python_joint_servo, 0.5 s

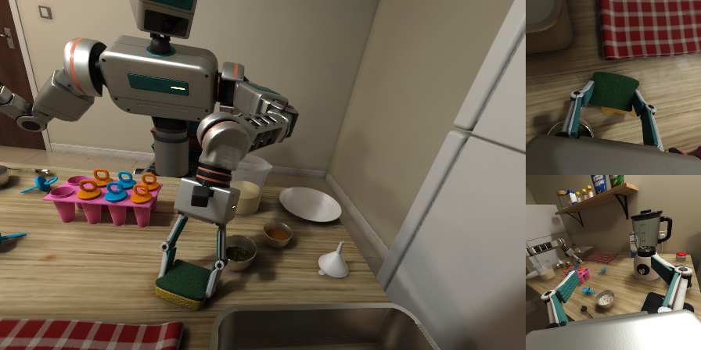R joints 9 43 68 126 -92 84 -52, 488 -494 288, 84 54 -7, 54 -84 3, 144. L joints 108 27 -80 60 101 -82 -143, 873 230 26, 39 -15 -91, -34 -94 1, 79. Torso joints 127. Camera 1195 282 404, -89 15 -43, 9 98 15
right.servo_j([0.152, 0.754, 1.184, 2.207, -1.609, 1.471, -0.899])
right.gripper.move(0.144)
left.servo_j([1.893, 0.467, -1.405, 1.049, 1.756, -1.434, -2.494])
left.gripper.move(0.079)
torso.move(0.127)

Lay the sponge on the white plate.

right.servo_j([0.154, 0.755, 1.185, 2.207, -1.608, 1.471, -0.898])
left.servo_j([1.907, 0.496, -1.463, 1.331, 1.711, -1.471, -2.207])
left.gripper.move(0.077)
